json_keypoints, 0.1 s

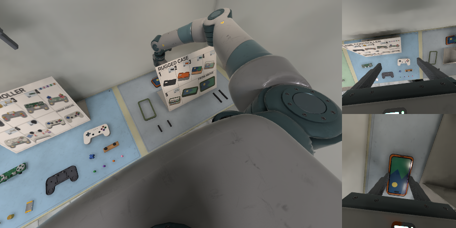R 708 -318 33, 0 -1 -100, -100 -6 0, 69. L 697 283 469, 0 0 -100, 0 -100 0, 128. Base. Head -32 63. Camera 111 -33 699, 38 -24 -89, -52 -85 0
{"right": {"points": [708.2, -317.5, 153.2, 752.4, -315.7, 33.0, 663.1, -320.7, 33.4]}, "left": {"points": [696.9, 283.0, 588.6, 696.6, 209.0, 468.5, 696.6, 357.0, 468.6]}, "base": [0.0, 0.0, 0.000], "head": [-0.550, 1.101]}

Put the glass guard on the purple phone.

{"right": {"points": [707.8, -318.5, 149.4, 750.5, -315.5, 29.4, 665.1, -321.0, 29.4]}, "left": {"points": [696.8, 283.1, 588.6, 696.5, 209.1, 468.6, 696.5, 357.1, 468.6]}, "base": [0.0, 0.1, 0.000]}
